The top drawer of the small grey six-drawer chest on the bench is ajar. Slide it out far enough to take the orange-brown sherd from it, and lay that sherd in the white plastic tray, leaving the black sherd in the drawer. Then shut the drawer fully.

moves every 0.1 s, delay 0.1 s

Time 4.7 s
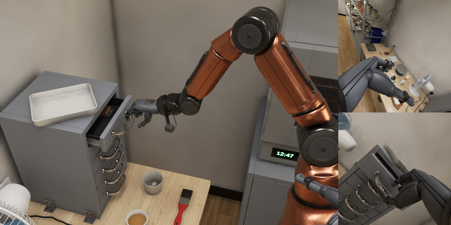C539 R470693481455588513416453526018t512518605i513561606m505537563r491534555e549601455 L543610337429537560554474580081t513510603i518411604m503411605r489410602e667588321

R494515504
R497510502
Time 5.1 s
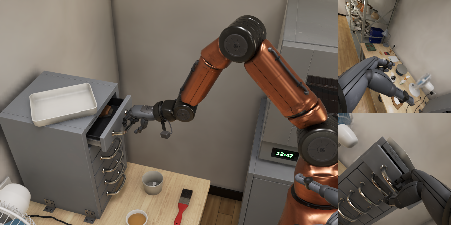C539 R468699483455588513416453526018t512518605i513561606m505537563r491534555e545605456 L543610337429537560554474580081t513510603i518411604m503411605r489410602e667588321

R519499495500497499500
R525499493500497499500
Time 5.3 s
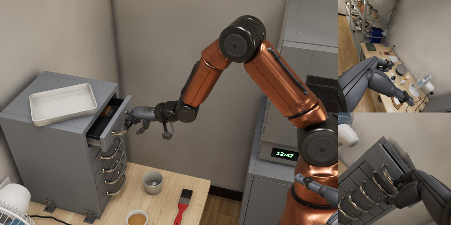C539 R471700482456589513415454525019t512518605i513564606m505537563r491534555e547604457 L543610337429537560554474580081t513510603i518411604m503411605r489410602e667588321

R532499491500496498500i500495499
R537498490499495497500
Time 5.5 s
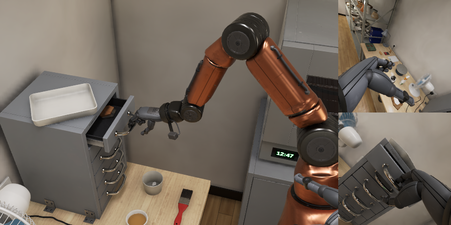C539 R477700480456589512414455523020t512518605i512565606m505537563r491534555e550601457 L543610337429537560554474580081t513510603i518411604m503411605r489410602e667588321

R541498488499495497500i500493499
R542498488499495498500
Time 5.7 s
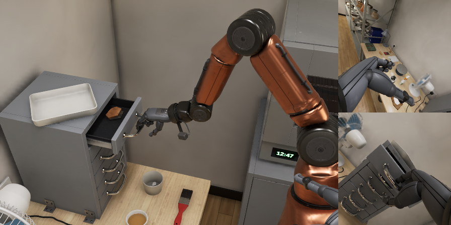C539 R485700478458590510412457520020t512518605i512564606m505537563r491534555e554599458 L543610337429537560554474580081t513510603i518411604m503411605r489410602e667588321

R539499489499495498500i500493499
R535499490499496498500i501493499
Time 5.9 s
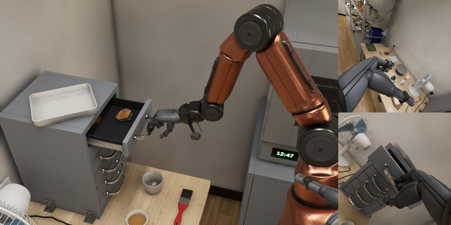C539 R491700476459591508411458517019t512518605i512563606m505537562r491534555e556597458 L543610337429537560554474580081t513510603i518411604m503411605r489410602e667588321

R530498491500497498500
R524498493500497499500
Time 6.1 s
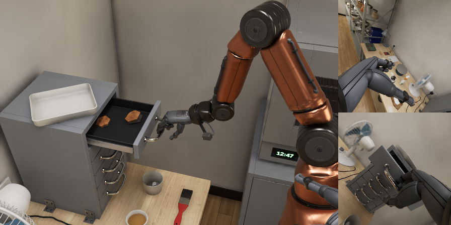C539 R501700473460591506410460514018t512518605i512562605m505537562r491534555e561595458 L543610337429537560554474580081t513510603i518411604m503411605r489410602e667588321

R518499495500497499500i500495499
R512499496
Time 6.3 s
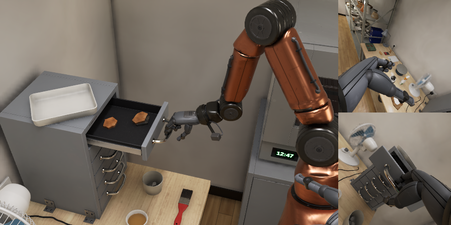C539 R504699472461592506409460513018t512518605i513560605m505537562r491534555e562594458 L543610337429537560554474580081t513510603i518411604m503411605r489410602e667588321

R507499498
hold
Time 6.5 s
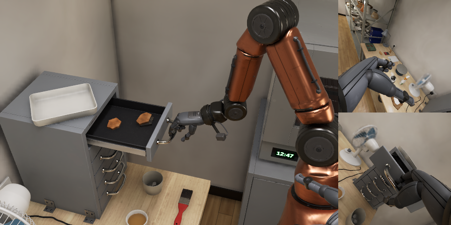C539 R507699471461592505409461512017t512518605i512560605m505537562r491534555e563594458 L543610337429537560554474580081t513510603i518411604m503411605r489410602e667588321

hold
R500488500497502500500t500494500i501502500
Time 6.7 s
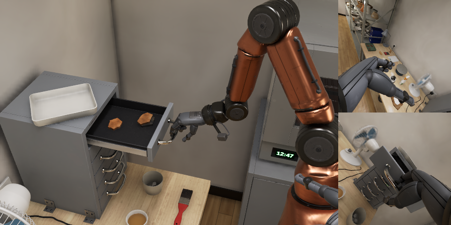C539 R507699471461592505409461511018t512518605i512560605m505537562r491534555e563594458 L543610337429537560554474580081t513510603i518411604m503411605r489410602e667588321

R499476501494505500500t500485500i501514501
R496465501492508500500i501517500
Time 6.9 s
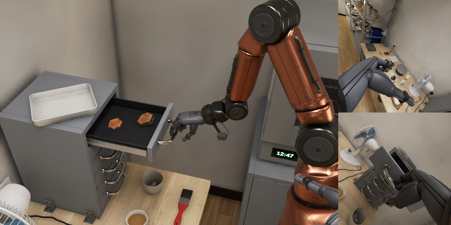C539 R507696472462592503409461515021t512515605i513561605m505537562r491534555e569590456 L543610337429537560554474580081t513510603i518411604m503411605r489410602e667588321

R492460503491510499500i500512500
R482469506490511499500
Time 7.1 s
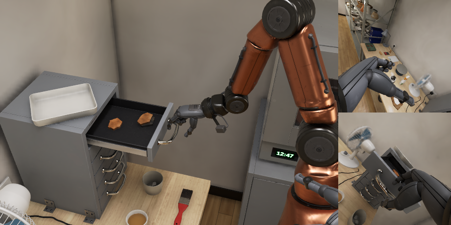C539 R507690472462592501410462521035t512507605i513571606m505537562r491534555e573588455 L543610337429537560554474580081t513510603i518411604m503411605r489410602e667588321

R473483510488513499500i499501500
R464494513487513499500
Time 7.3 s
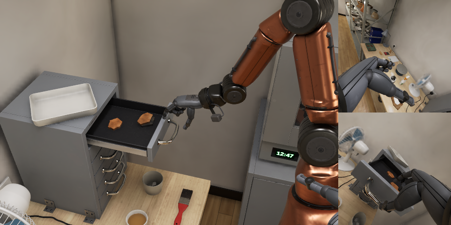C539 R504683473462593497412465531040t512504605i513576605m505537562r491534555e579585452 L544610337428536560554474580081t513510603i518411604m503411605r489410602e667588321

R459499515488513499500
R458500515488513499500
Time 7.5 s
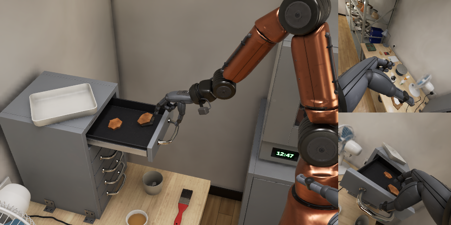C539 R496681475463592492415470543041t512503605i513576605m505537562r491534555e576586453 L544610337428537560554474580081t513510603i518411604m503411605r489410602e667588321

R459500515488514499500
R461500514488514499500
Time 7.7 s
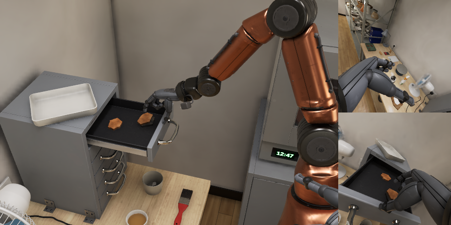C539 R484681479462591485421477557041t512503605i512576605m505537563r491534555e567590454 L543610337429537560554474580081t513510603i518411604m503411605r489410602e667588321

R462502514488513499500
R465505513489512499500
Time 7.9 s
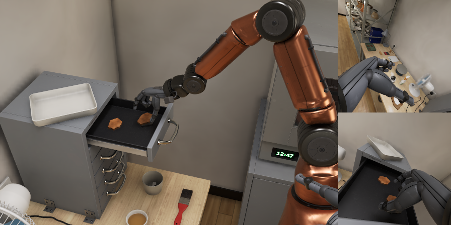C539 R476681482461590481427483567041t512503605i512576605m505537563r491534555e561593455 L543610337428537560554474580081t513510603i518411604m503411605r489410602e667588321

R468510512489512500500
R471518511491511500500
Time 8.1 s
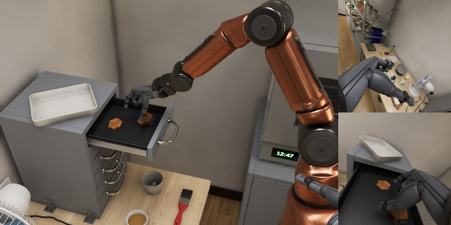C539 R470682484461589477432488572041t512503605i512576605m505537563r491534555e559595455 L543610337428537560554474580081t513510603i518411604m503411605r489410602e667588321

R473524510493508500500
R479523507494506500500
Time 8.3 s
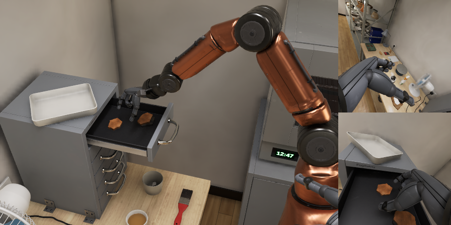C539 R462688487459587474440495580041t512503605i512576605m505537563r491534555e549602458 L543610337428537560554474580081t513510603i518411604m503411605r489410602e667588321

R487518505496505500500
R494509502498503500500
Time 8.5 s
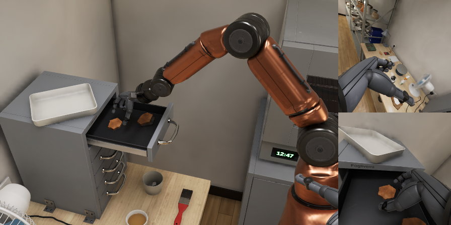C539 R457693488458586471443499582041t512503605i512576605m505537563r491534555e546606458 L543610337429537560554474580081t513510603i518411604m503411605r489410602e667588321

R499502500
hold
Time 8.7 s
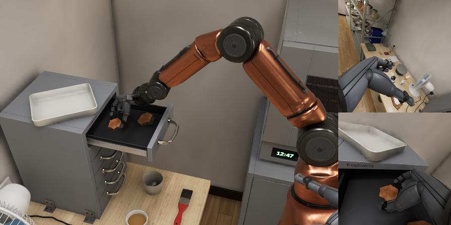C539 R456694489457586471444500583041t512503605i512576605m505537563r491534555e545607458 L543610337429537560554474580081t513510603i518411604m503411605r489410602e667588321

hold
R501500505500502500500
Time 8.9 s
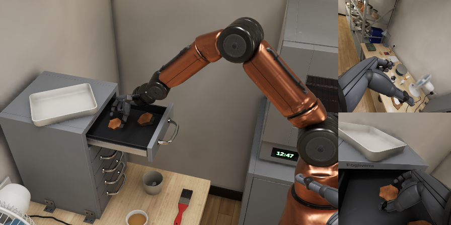C539 R456694488457586471444500583041t512503605i512576605m505537563r491534555e545607458 L543610337428537560554474580081t513510603i518411604m503411605r489410602e667588321

R500501509500504500500
R499503507500504500500
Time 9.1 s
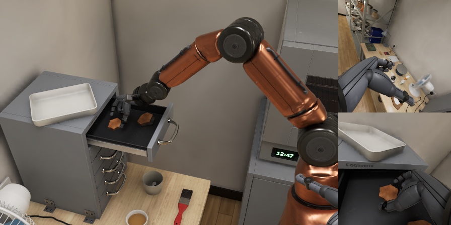C539 R457694490456586472446500584041t512503605i512576605m505537563r491534555e544607458 L543610337429537560554474580081t513510603i518411604m503411605r489410602e667588321

R498505503
R498504500
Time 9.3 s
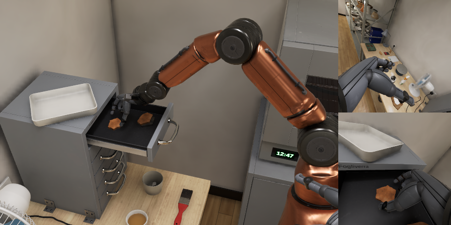C539 R456695491456586473448500586041t512503605i512576605m505537563r491534555e543608457 L543610337429537560554474580081t513510603i518411604m503411605r489410602e667588321

R500502501
hold
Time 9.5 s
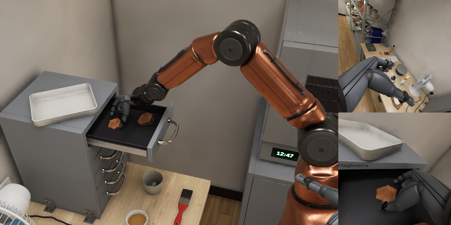C539 R456696491456586473448500586041t512503605i512576605m505537563r491534555e543608457 L543610337429537560554474580081t513510603i518411604m503411605r489410602e667588321

hold
hold
